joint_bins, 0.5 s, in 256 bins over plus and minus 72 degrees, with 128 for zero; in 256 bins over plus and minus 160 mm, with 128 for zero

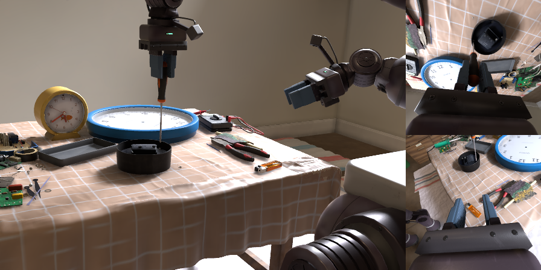R joints 32 35 -9 127 63 -46 138, 573 -113 616, 41 81 -42, 89 -45 0, 36. L joints 134 66 -105 107 85 -63 76, 724 148 662, -1 0 -100, -8 100 0, 19. Torso joints 6. Camera -236 610 812, 83 -50 -27, -50 -86 4

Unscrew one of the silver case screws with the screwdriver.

128 128 128 128 128 128 128 99 131 128 124 129 129 130 26 1 127
